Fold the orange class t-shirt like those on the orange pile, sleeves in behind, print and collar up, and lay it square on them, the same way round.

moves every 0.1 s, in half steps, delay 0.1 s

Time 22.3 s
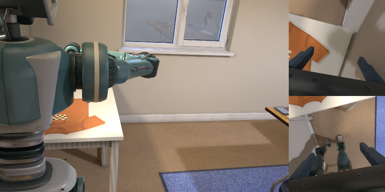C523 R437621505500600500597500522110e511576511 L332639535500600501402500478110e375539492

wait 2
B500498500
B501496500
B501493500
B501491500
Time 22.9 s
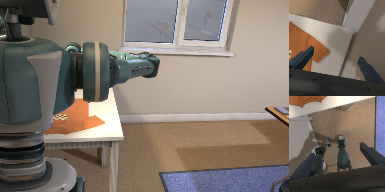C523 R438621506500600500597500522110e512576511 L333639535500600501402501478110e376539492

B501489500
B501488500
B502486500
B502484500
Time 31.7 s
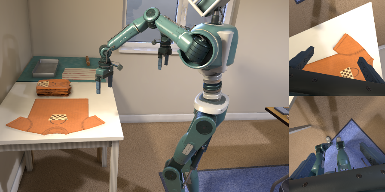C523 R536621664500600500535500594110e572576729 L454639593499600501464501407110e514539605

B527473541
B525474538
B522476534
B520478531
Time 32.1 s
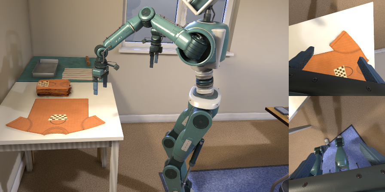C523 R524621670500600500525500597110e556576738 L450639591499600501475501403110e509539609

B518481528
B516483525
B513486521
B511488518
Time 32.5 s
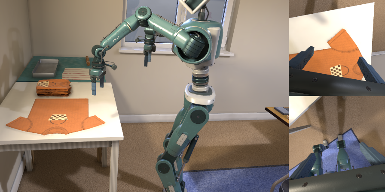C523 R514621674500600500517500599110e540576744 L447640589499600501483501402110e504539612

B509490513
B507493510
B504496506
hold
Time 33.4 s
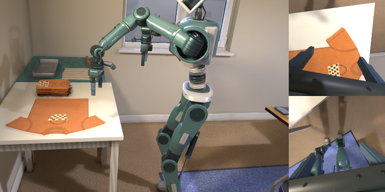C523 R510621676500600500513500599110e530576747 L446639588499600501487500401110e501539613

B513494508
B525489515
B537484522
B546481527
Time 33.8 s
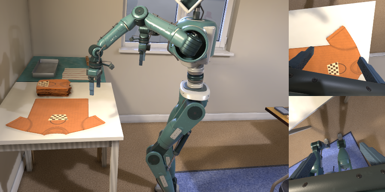C523 R502621678500600500510500600110e517576751 L441639588499600501490501401110e493539615

B553478532
B556477534
B556476534
B552478531
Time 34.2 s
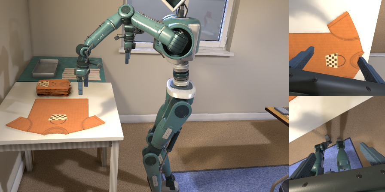C523 R479621681500600500501500600110e491576755 L426639587499600501498501400110e478539618

B547480528
B538484523
B526489516
B513495508
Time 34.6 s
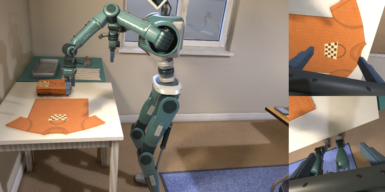C523 R453621683501600500492500600110e457576758 L409640584499600500507500400110e457539620

hold
B500500500
B500499501
B502498502
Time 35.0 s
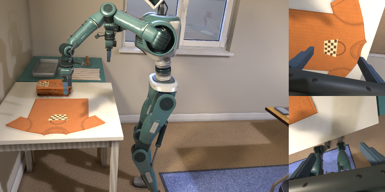C523 R452621683500600500491500600110e456576758 L408639584499600500508501400110e457539620

B504498502
B505498502
B506498503
B506498504
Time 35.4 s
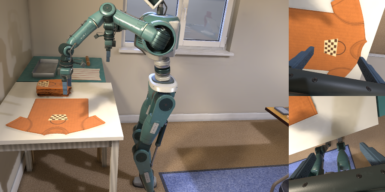C523 R450621683500600500491500600110e454576758 L407639584499600500509501400110e455539620

B506497504
B507497504
B508496504
B508496505
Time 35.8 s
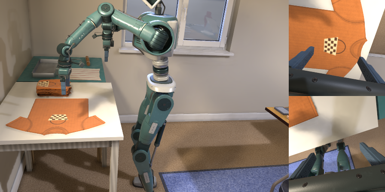C523 R447621683500600500489500599110e450576758 L405639583499600500510500400110e453539620

B508496505
B509496505
B509496506
B509496506
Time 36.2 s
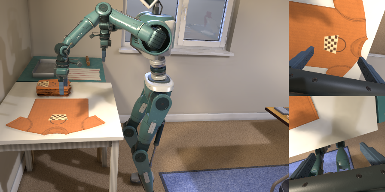C523 R442621683500600500488500599110e443576758 L402639583499600500512501401110e449539621

B510496506
B510496506
B510496506
B510495506
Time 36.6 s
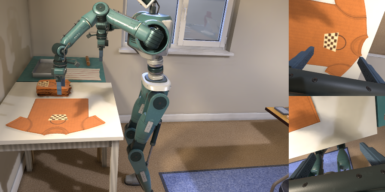C523 R438621683500600500486500599110e438576758 L399639582499600500513500401110e446539620

B509495506
B509496505
B509496505
B509496505
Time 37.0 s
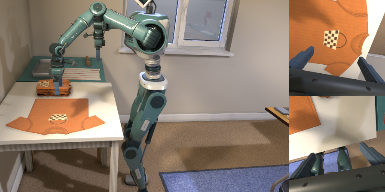C523 R432621683500600500484500599110e431576757 L396639581499600500515500401110e441539620

B508496505
B508497505
B508497505
B507497504
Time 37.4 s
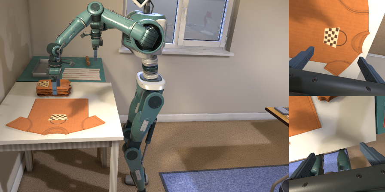C523 R429621683500600500483500599110e427576757 L394639580499600500517500401110e439539620

B506497504
B505498503
B505498503
B504498502
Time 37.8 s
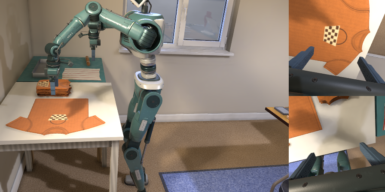C523 R425621683500600500482500598110e423576757 L392639580499600500518500402110e436539620

B503498502
hold
B501500501
hold
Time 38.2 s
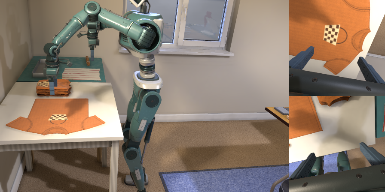C523 R424621683500600500481500598110e421576757 L391639579499600500518500402110e435539620

hold
hold
hold
hold
hold
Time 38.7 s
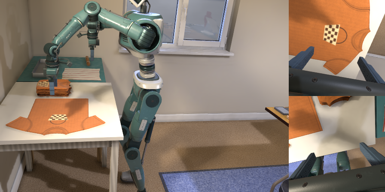C523 R424621682500600500481500598110e421576757 L391639579499600500518501402110e435539620

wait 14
L502500496
L504502488501496498500
L507504477499494497500e495514497
L511504470499492497500e494518499
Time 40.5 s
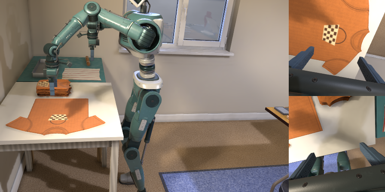C523 R424621682500600500481500598110e421576757 L391640577500600501520501402110e435540619

L515504463499490497500e492520494
L518504453500488496500e491526491
L519504447498488495500e491530491
L520502443497488496500e490532488
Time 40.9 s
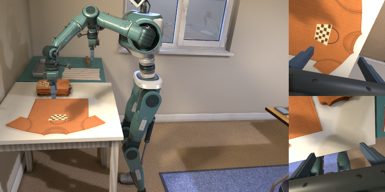C523 R424621682500600500481500598110e421576757 L395641567503600500529499404110e433546618

L522500439497486496500e490538488
L523496438497486496500e490542488
L521494437496488498500e491544486
L519490438494490499500e491552486
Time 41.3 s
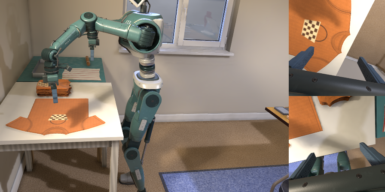C523 R424621682500600500481500598110e421576757 L400640555506600499537497407110e431553615

L518486439494492499500e493556487
L513482444494496499500e496554487
Re500506500 L509482448494498499500e498556486
L504480457494502499500e503564490
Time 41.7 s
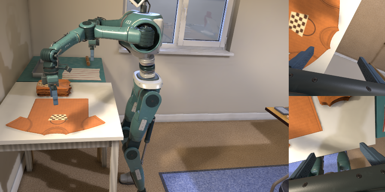C523 R424621682500600500481500598110e421576757 L404637542507600495542492409110e430564612

L500476466494506499500e505558491
L494478477494510499500e508560493
L489478487494516499500e510560494
L484480501496522498500e513560493
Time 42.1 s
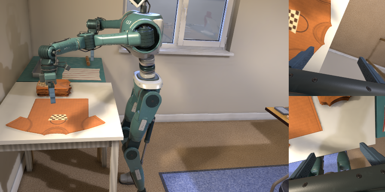C523 R424621682500600500481500598110e421576757 L403632535508599489534487407110e431580610

L480486512497524496500e514558494
L478490520496526495500e517556498
L478496529496532491500e518552500
L479504536496536487500e520548501
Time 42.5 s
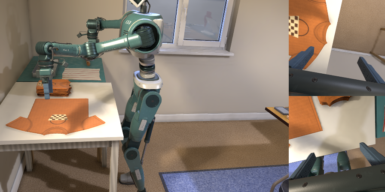C523 R424621682500600500481500598110e421576757 L399629538509598485517484403110e434590609

L480510539493538483500e521546504
L482514540491538482500e521542507
L482518543490538481500e520540508
L487522543492536480500e520534508
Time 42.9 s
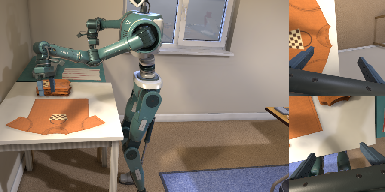C523 R424621682500600500481500598110e421576757 L395632547517596476486478403110e438600610

L491524543494534481500e519530507
L493524539493530483500e518526509
L495522536493526483500e516524508
L498520530497522485500e513520505
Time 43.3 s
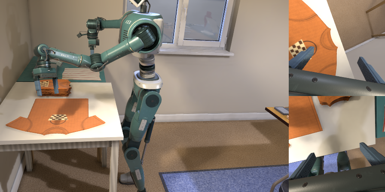C523 R424621682500600500481500598110e421576757 L393638557524590464457477413110e443608612

L499516524497516489500e512514504
L502514519497512492500e509510505
L502508514498508495500e505508503
L501504507
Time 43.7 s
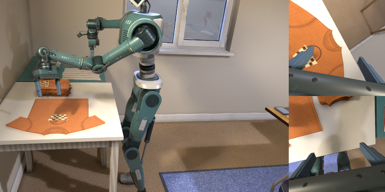C523 R424621682500600500481500598110e421576757 L393641561526588460447478418110e446611613

L499502502501502498500
hold
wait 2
L499498497
L498496495499500502500
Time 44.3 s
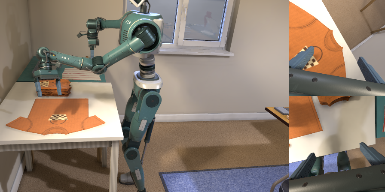C523 R424621682500600500481500598110e421576757 L393641562527588460446479418110e445611613

L496494491496504503500
L491490486495508502500e503506486
L490486481492510503500e505510478
L487484477489512503500e507512474
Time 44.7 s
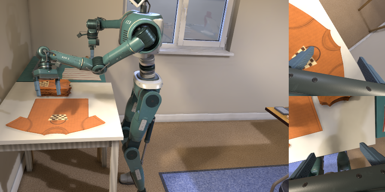C523 R424621682500600500481500598110e421576757 L392639560524587458444477420110e446611611

L485482477489516503500e507512470
L483482476488520501500e508512466
L482482475485522499500e511514461
L480484478483526498500e513514457
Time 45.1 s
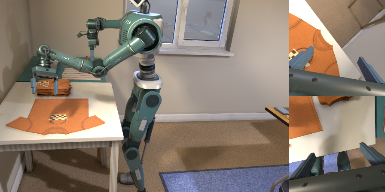C523 R424621682500600500481500598110e421576757 L388635554517583446434469431110e448614603

L481486481482530495500e517516455
L482492486481532493500e520516452
L485502490481534488500e523514447
L489512494483538485500e527514444
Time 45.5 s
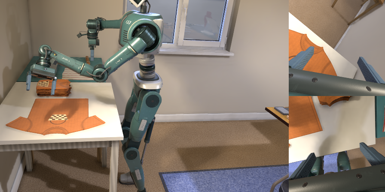C523 R424621682500600500481500598110e421576757 L384633550506574433419464453110e452618592

L493522496485540481500e531512440
L500534496488540480500e534508430
L507542490496538482500e538500418
L514544487509532487500e541490413
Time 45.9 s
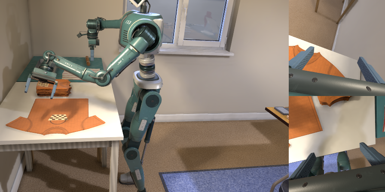C523 R424621682500600500481500598110e421576757 L383637549497566425406472479110e457619581

L519534485520524492500e537480416
L524524488526516498500e537472420
L527514491530510499500e534466425
L529506497533506501500e533464432
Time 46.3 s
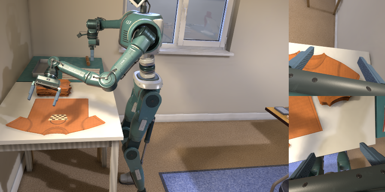C523 R424621682500600500481500598110e421576757 L387645546487575435402479495110e466616563

L534502504534504500500e536462435
L538498509534502500500e535458441
L543494513533500497500e536458447
L548492516532498494500e536460453
